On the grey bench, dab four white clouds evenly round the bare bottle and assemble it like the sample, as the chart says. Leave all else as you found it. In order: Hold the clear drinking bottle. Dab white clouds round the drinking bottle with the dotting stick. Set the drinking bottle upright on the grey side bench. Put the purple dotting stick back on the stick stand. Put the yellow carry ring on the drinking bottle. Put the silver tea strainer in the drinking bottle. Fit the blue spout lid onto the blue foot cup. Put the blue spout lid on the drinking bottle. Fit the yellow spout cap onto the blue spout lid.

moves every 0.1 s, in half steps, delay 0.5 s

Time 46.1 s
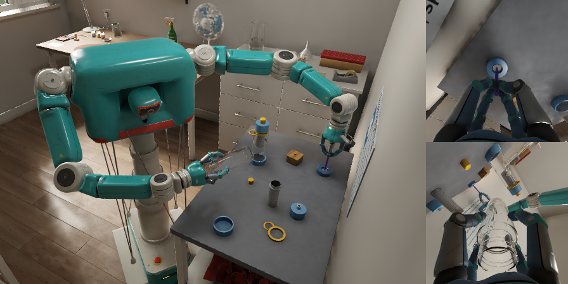C535 R508661451585500553492401513050t500468622i532500622m500532622r468500622e391662436 L614676488500600500452500412001t500506622i507500622m500492622r493500622e571609545

R497496500491500494500i458497474m503460476r539497478 L430442454i470498474r531498472e498474490
R497496500491500494500i458497474m503460476r539497478 L421444449i470498474r531498473e498474482
R499496501490500493500i458497474m503460476r539497478 L417448447i470498474r531498473
R500496503491500494500t500530487i458497474m503460476r539497478 L417450447i470498474r531498472
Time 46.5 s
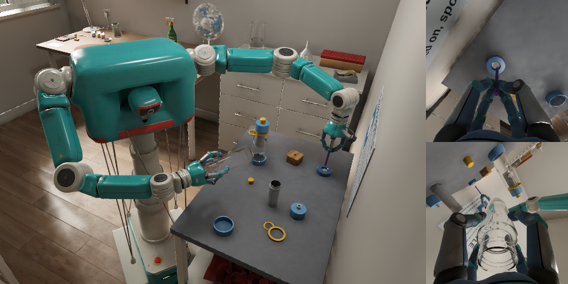C535 R508661451585500553489402519050t500468622i532500622m500532622r468500622e391662436 L611667486500600500452500412001t500506622i507500622m500492622r493500622e571605546

R500496503491500494500i458497474m503460476r539497478 L413450452i470498474r531498472
R499496501491500494500i458497474m503460476r539497478 L410450458i470498474r531498472
R499496501490500493500t500531486i458497474m503460476r539497478 L408454466i470498474r531498473
R499496501490500493500i458497474m503460476r539497478 L403456473i470498474r531498473
